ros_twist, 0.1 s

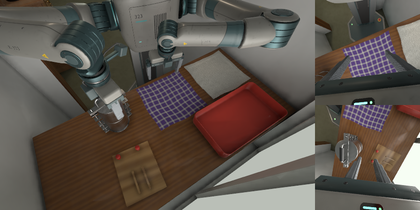R 539 -244 1066, -2 0 -100, 92 40 -2, 45. L 320 -6 930, -23 0 -97, 0 100 0, 128. Base. Camera 837 -172 1527, -50 12 -86, 29 96 -3

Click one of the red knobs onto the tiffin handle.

right_twist: {linear: {x: 0.098, y: 0.039, z: -0.200}, angular: {x: 0.00, y: 0.00, z: 0.00}}
right_gripper: {position: 0.045}
left_twist: {linear: {x: 0.000, y: 0.000, z: 0.000}, angular: {x: 0.00, y: 0.00, z: 0.00}}
left_gripper: {position: 0.128}
cmd_vel: {linear: {x: 0.000, y: 0.000}, angular: {z: 0.00}}
